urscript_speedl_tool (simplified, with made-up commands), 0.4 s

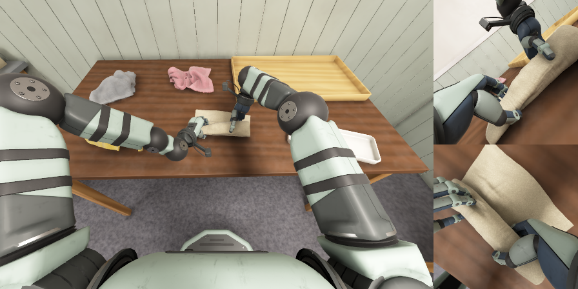R 56 488 403, -31 48 -82, -1 86 51, 24, tips 13 22 104, 18 60 105, 4 58 105, -10 62 102. L -47 495 417, 28 84 45, -12 50 -86, 33, tips 13 -14 104, 18 -61 105, 3 -59 105, -11 -56 102. Base. Head 0 55. Camera 523, 0 82 57, 100 0 0

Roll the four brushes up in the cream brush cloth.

right: speedl(in_tool([0.001, -0.004, -0.005, -0.11, 0.00, -0.03]), a=5)
right: rq_move(56)
right: set_thumb([0.001, -0.058, 0.002])
right: set_index([-0.001, 0.055, 0.001])
right: set_middle([0.000, 0.051, 0.002])
right: set_ring([0.000, 0.043, 0.002])
left: speedl(in_tool([0.000, 0.000, 0.000, 0.00, 0.00, 0.00]), a=5)
left: rq_move(197)
left: set_thumb([0.000, 0.000, 0.000])
left: set_index([0.000, 0.000, 0.000])
left: set_middle([0.000, 0.000, 0.000])
left: set_ring([0.000, 0.000, 0.000])
set_base([0.000, 0.000, 0.000])
set_head([0.00, 0.00])
